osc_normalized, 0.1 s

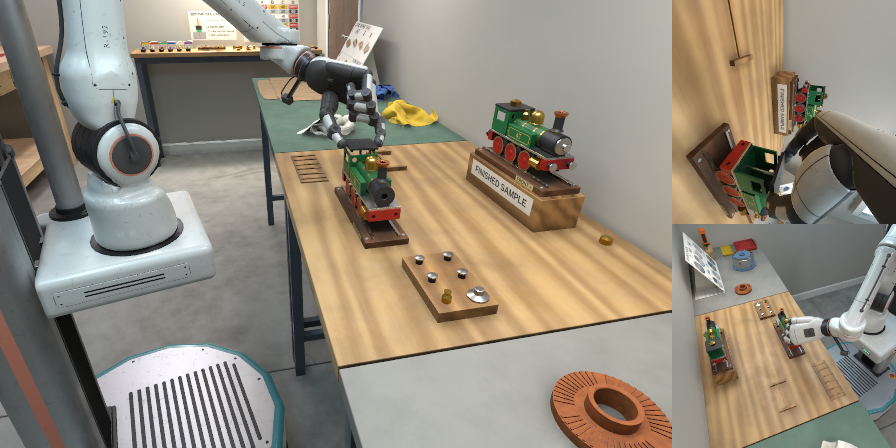R 508 -83 987, -18 -81 -56, 98 -22 -1, 35, tips 19 28 176, 22 105 178, 9 64 90, -15 60 80, -31 59 73. Base. Camera 89 -829 1260, 39 79 -48, 90 -44 1

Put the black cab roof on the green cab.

[0.001, -0.002, -0.014, -0.001, 0.001, -0.014, 0.71, 0.000, 0.000, 0.000, 0.000, 0.000, 0.000, 0.000, 0.000, 0.000, 0.000, 0.000, 0.000, 0.000, 0.000, 0.000, 0.000, 0.000, 0.000]
